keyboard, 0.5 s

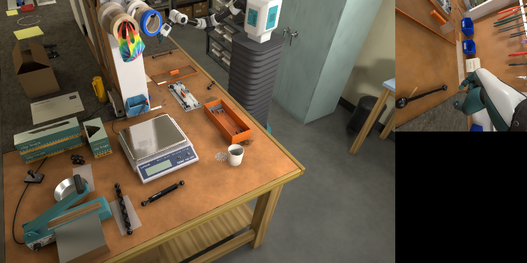R -287 990 2056, -51 85 15, -29 -1 -96, 16, tips 15 25 124, 15 69 125, 6 44 75, -9 40 66, -21 39 60. Base. Camera 1120, 0 69 72, 100 0 0

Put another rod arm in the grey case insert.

> d2 f14 w3 q20 j3
